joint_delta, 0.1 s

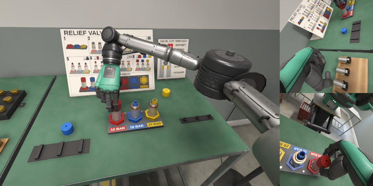R joints 97 24 -86 64 122 -107 -109, 500 -97 99, 0 -1 -100, -90 43 0, 33, tips 15 22 124, 24 71 126, 6 70 126, -10 40 66, -22 39 59. L joints 116 75 -101 86 123 -71 -51, 521 361 152, 0 0 -100, -51 86 0, 13, tips 17 -27 107, 17 -67 108, 6 -43 74, -10 -41 66, -22 -40 59. Torso joints 222. Base. Head -22 31. Camera 150 -33 434, 71 -32 -63, -37 -93 6

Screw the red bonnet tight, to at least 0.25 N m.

R499501500500499501499485t500502500i500497500m500498500r500500500l500500500 L500499500499500500500500i500500500m500500499r500500500l500500500 B500500500 E501500
